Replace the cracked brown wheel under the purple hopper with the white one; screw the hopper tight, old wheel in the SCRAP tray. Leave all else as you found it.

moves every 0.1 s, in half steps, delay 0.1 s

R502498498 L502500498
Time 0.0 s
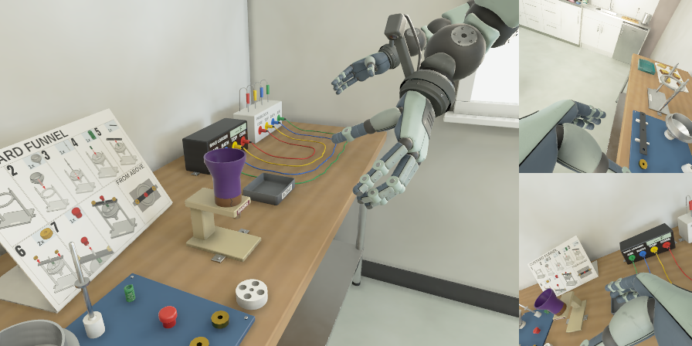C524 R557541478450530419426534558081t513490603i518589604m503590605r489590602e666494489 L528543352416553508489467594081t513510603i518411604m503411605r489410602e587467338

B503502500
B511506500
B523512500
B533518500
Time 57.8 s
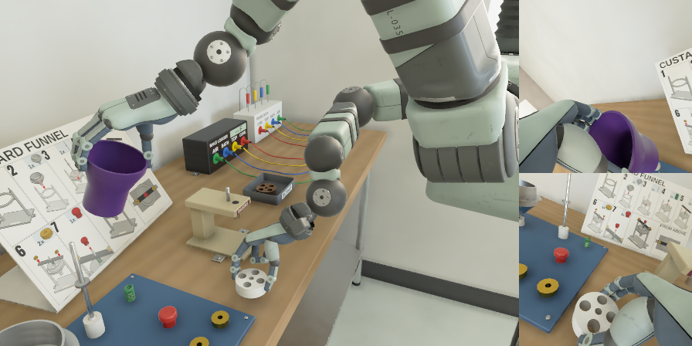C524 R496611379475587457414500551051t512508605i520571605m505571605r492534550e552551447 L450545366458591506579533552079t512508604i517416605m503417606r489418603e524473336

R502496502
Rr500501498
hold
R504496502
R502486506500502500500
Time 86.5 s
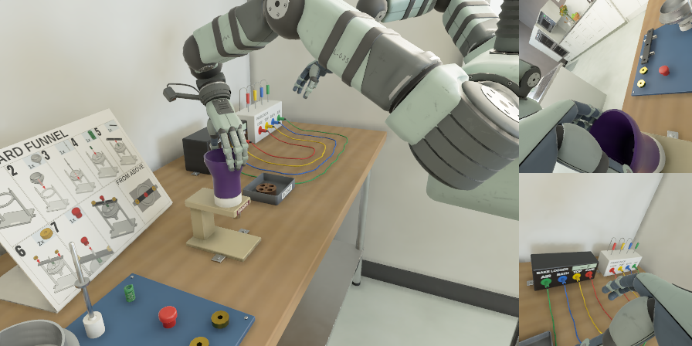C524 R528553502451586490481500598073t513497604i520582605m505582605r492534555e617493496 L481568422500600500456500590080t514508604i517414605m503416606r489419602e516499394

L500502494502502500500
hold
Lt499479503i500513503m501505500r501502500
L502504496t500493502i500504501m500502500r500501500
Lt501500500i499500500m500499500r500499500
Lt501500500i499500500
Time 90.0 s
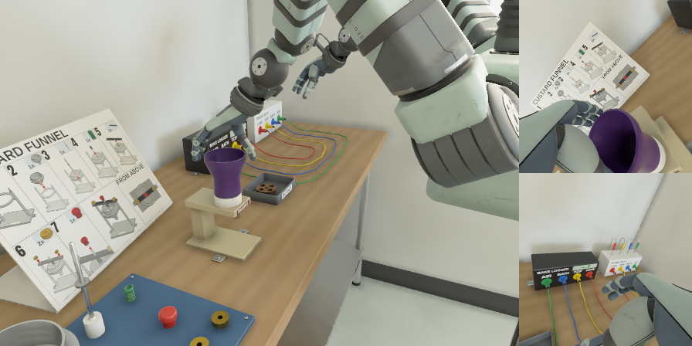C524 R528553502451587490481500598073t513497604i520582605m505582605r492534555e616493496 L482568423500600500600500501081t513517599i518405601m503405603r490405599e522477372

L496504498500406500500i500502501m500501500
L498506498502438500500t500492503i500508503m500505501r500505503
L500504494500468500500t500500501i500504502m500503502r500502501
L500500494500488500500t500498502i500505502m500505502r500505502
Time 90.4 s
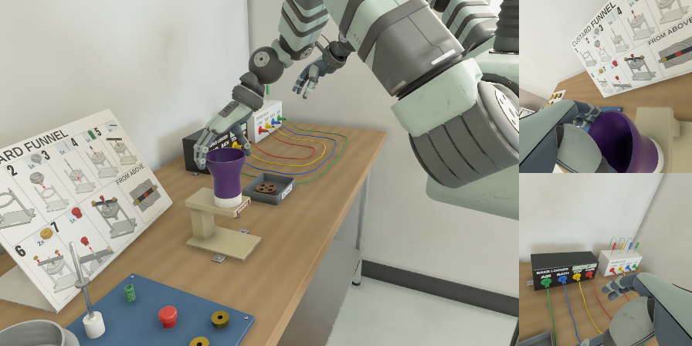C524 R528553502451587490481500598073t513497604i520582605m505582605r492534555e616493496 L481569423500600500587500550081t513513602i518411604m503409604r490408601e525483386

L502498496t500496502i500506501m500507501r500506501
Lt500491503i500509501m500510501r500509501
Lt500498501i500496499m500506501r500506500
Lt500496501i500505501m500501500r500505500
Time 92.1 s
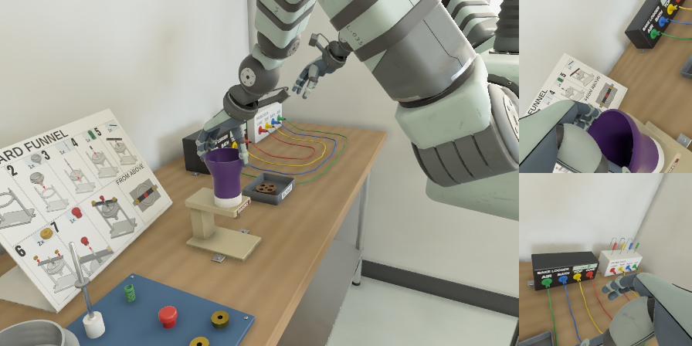C524 R527553502451587490481500598073t513497604i520582605m505582605r492534555e616493496 L482568423500600500576500435078t512507604i517416605m503416605r489419602e516478354

L514504493500612498500
L511504491500616498500
L509504491500614500500t504462501i500527501r501507501
L507504492500614500500
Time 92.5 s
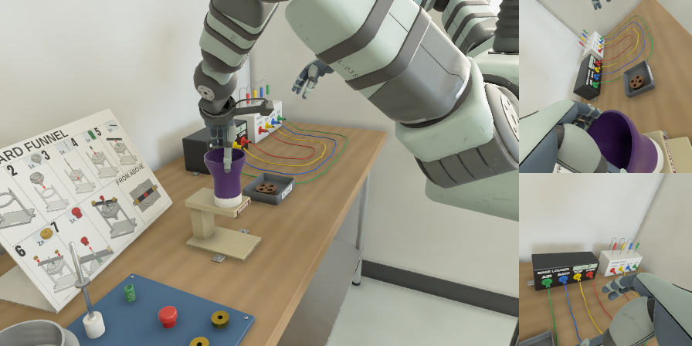C524 R527553502451587490481500598073t513497604i520582605m505582605r492534555e617493496 L483568422499600501491500400078t509507604i517416605m503416605r489419602e506488338

L505504492500614498500t506462501
L504502492500614498500
L504502492498614500500
L502502492498614500500
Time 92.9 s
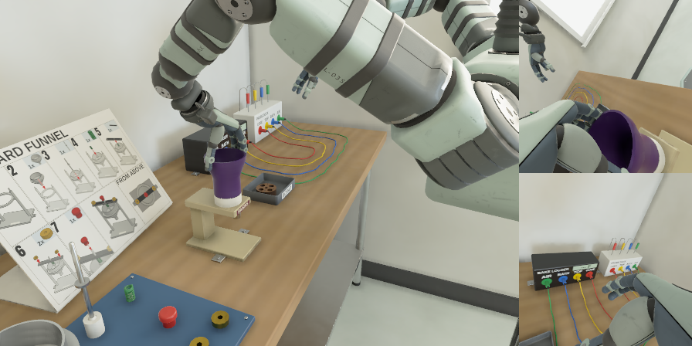C524 R527553502451587490481500598073t513497604i520582605m505582605r492534555e617493496 L483569421499600501419500442078t511508604i517417605m503417606r489420603e502492354

L502502492498614498500t504462501r501505500
L500500494498614498500
L500500494498612500500
L500500496498604500500
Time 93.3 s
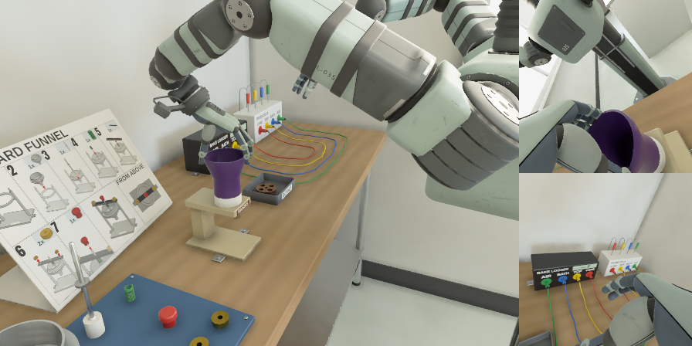C524 R528553502451587490481500598073t513497604i520582605m505582605r492534555e617493496 L482569421500600501403499524078t513508604i517417605m503417606r489420602e504498376

L498500496498588500500e530518572
L498498496498572500500
L500498496498558500500t500462501r500505500
L498498496500548500500t498462500
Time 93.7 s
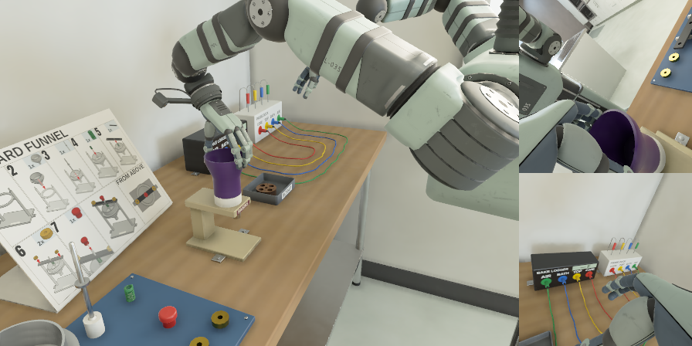C524 R528553502451586490481500598073t513497604i520582605m505582605r492534555e617493496 L482569422500600500431500573078t516508604i516417605m502418606r489421602e511499388

L498498496500542500500t496462500i501526501r501505500
L498498498500534500500
L498498498500530500500t492463500i502527501r502506500
L496498496500524500500t487463500i503528501
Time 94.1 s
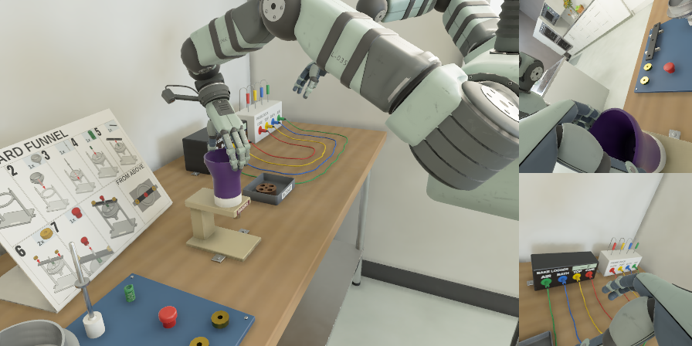C524 R528553502451586490481500598073t513497604i520582605m505582605r492534555e617493496 L482569422500600501450500586076t523506604i514416604m501418606r488422602e514499392

Lt482464499i505529501m503511499r502503500
Lt480463499r503501500
Lt478463499
Lt483466500i505528502m502509500r502502500
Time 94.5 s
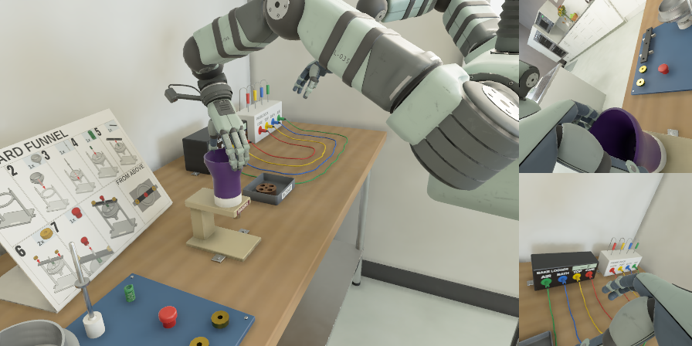C524 R528553502451586490481500598073t513497604i520582605m505582605r492534555e616493496 L482569422501600501454499589076t521506604i513416604m501419606r488422602e515499393

Lt494486502i502512502m502504500r501502500
Lt503499500i500500501m501500500r499501500
Lt502500500i500499500m500499500r499500500
Lt501500500r500499500
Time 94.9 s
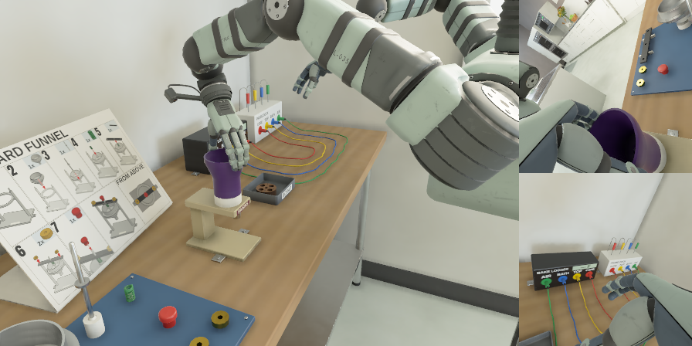C524 R528553502451586490481500598073t513497604i520582605m505582605r492534555e616493496 L482569422501600501455500589081t523508604i512412604m501417606r487422602e515499393

Lt500500501m500499500r501499500
L500498498500502502500t501501500i500500501m500499500r502498500
Lt499504499i501496500m501495500r502495500
Lt494507497i503494498m502490498r502486498
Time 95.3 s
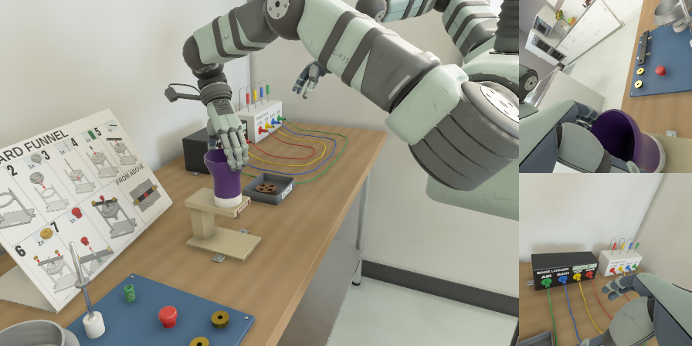C524 R528553502451586490481500598073t513497604i520582605m505582605r492534555e616493496 L482569422500600500457500590081t523510603i512410603m501414606r488418602e515499394

Lt492509496i504492496m502488496r502483495
Lt493507496i505490494m501491495
Lt495503498i505490494m501496497r501495497
L502500496t497501499i502497497
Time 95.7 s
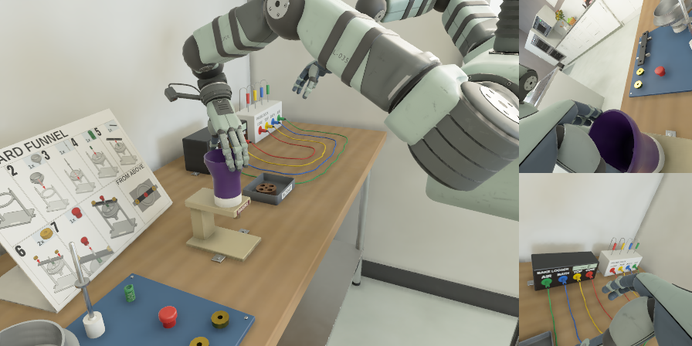C524 R528553502451587490481500598073t513497604i520582605m505582605r492534555e617493496 L481569422500600501457500590081t514519599i518402600m503403601r489402598e516499394

Lt499501500i500500499
Lt499501499i499499499m500499499r500499499
L502492498t499504497i500494496m500495497r500495497
L502484498t498507495i500489492m500492494r500492495
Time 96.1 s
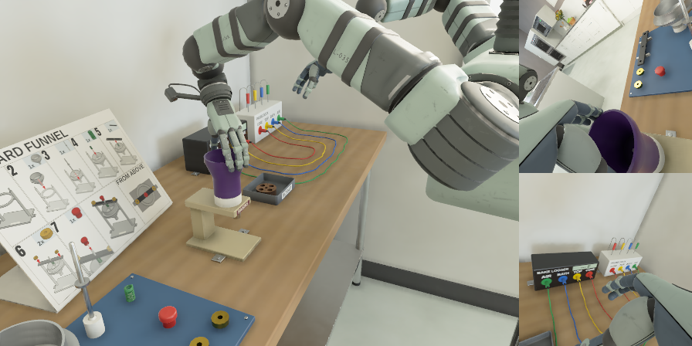C524 R528553502451586490481500598073t513497604i520582605m505582605r492534555e617493496 L482568422500600500457500590081t513520598i517404601m503401600r489400596e516499394

L498470492500496502500t498506495i500489492
L495456484502492502500t501504496i500492493
L486454471508482505500i500495495
L475458453513470509500i501497497
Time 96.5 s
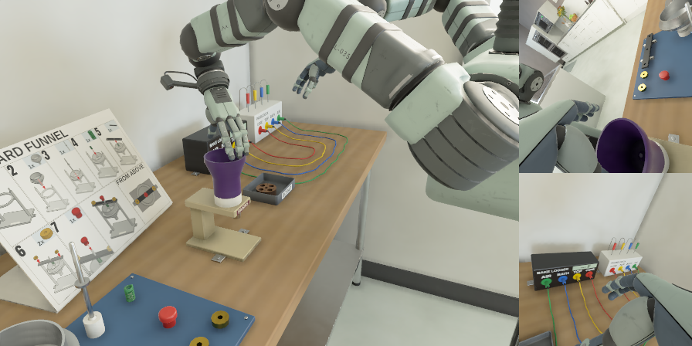C524 R528553502451586490481500598073t513497604i520582605m505582605r492534555e617493496 L480560419497600503450496587081t512527593i517395596m503395595r489394592e515494389

L466466438517458509500i501497497
L457476426521450511500i500498497
L453482423525446511500i500497496
L453482423527446508500i500497496
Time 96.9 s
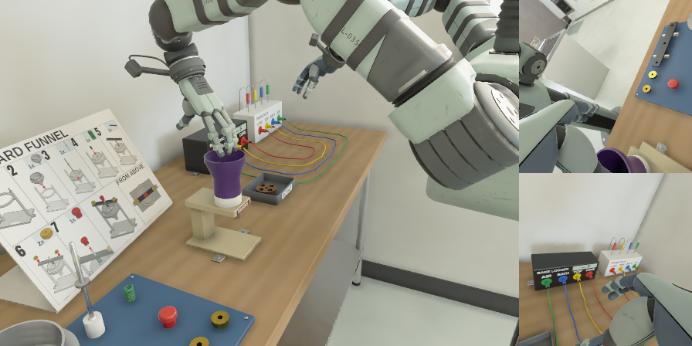C524 R528553502451586490481500598073t513497604i520582605m505582605r492534555e617493496 L470554405486598516424479561081t513527593i517395596m503394595r489394592e513485374

L455482421528446506500
L455482423530446504500i500499498
L458482428530450504500i500501500
L464486438526460502500
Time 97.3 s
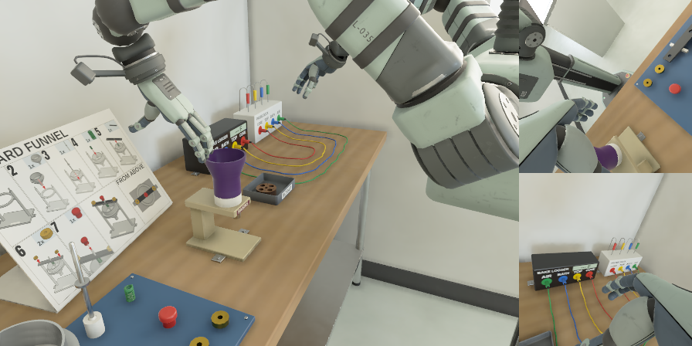C524 R528553502451587490481500598073t513497604i520582605m505582605r492534555e617493496 L459550389473592529408467520081t513527593i518393593m503394595r489394592e511482354

L475490455520472501500
L486492473512482499500
L495496488506490500500
hold
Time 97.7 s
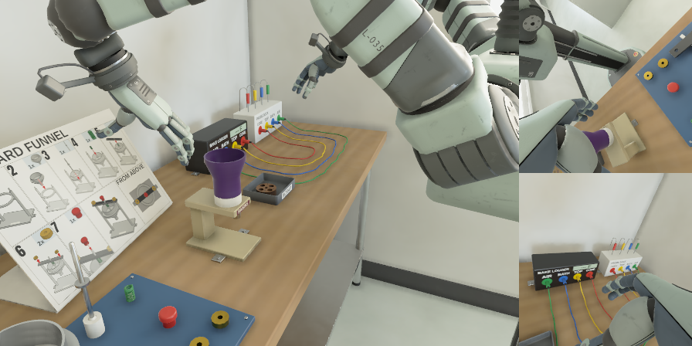C524 R528553502451587490481500598073t513497604i520582605m505582605r492534555e617493496 L454548382468588534406466502081t513527593i518394594m503394595r489394592e510483345

hold
hold
hold
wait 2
L504498502
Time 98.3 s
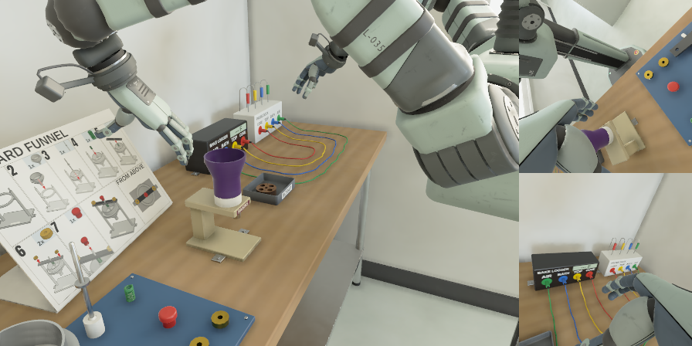C524 R528553502451587490481500598073t513497604i520582605m505582605r492534555e616493496 L454548382468588535406466501081t513527593i518394594m503394595r489394592e510483344

hold
hold
L504498500
hold
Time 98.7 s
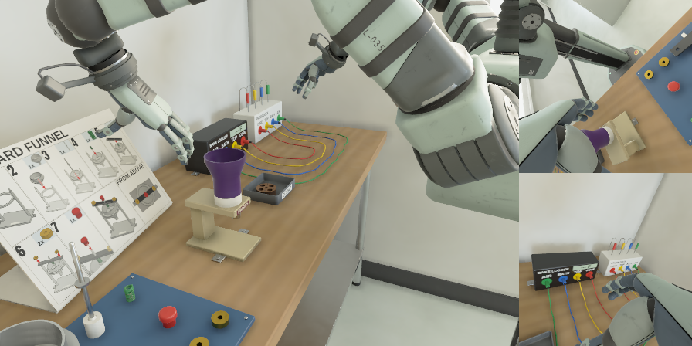C524 R528553502451587490481500598073t513497604i520582605m505582605r492534555e616493496 L455548382468588535406466501081t513527593i518394594m503394595r489394592e510483344

hold
hold
hold
hold
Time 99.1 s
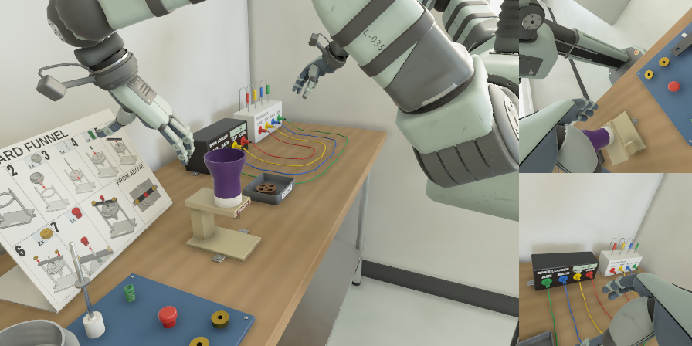C524 R528553502451587490481500598073t513497604i520582605m505582605r492534555e616493496 L455548382468588535406466501081t513527593i518394594m503394595r489394592e510482344

hold
hold
hold
hold
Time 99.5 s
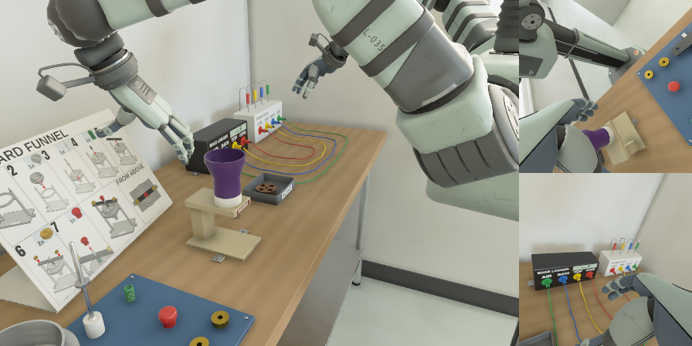C524 R528553502451587490481500598073t513497604i520582605m505582605r492534555e616493496 L455548382468588535406466501081t513527593i518394594m503394595r489394592e510482344

done
